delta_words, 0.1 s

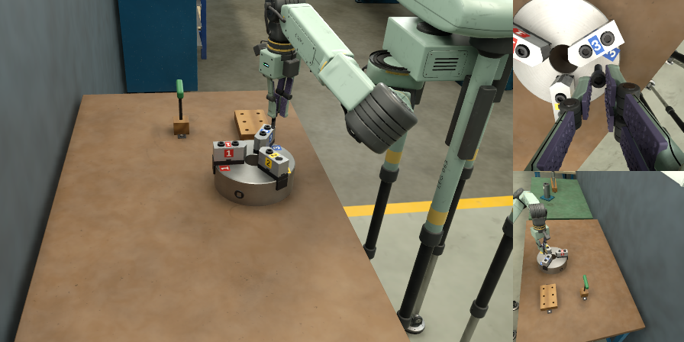R 75 534 1072, 0 100 1, 77 0 63, 14. Base. Camera 1544, 3 55 83, 100 -5 0

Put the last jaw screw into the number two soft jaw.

R right 6 near 56 tipaway 0 close 4 B500500500
